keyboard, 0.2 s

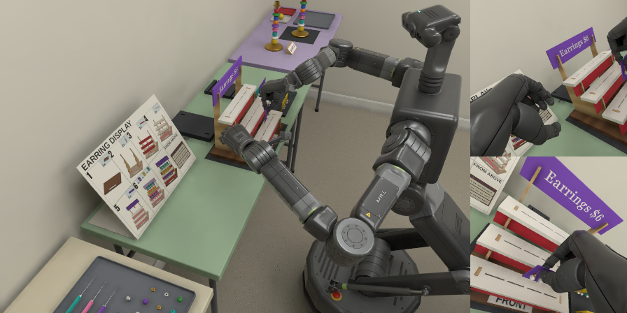R 124 783 1182, -14 99 6, -86 -15 48, 0, tips 15 40 124, 17 52 126, 6 45 62, -10 42 56, -22 42 51. L 15 753 931, -5 82 56, 54 50 -68, 30, tips 15 -25 125, 21 -70 126, 4 -69 125, -13 -70 121, -28 -72 109. Base. Camera 977, 0 66 75, 100 0 0

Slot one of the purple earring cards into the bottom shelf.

R> a13 f13 s36
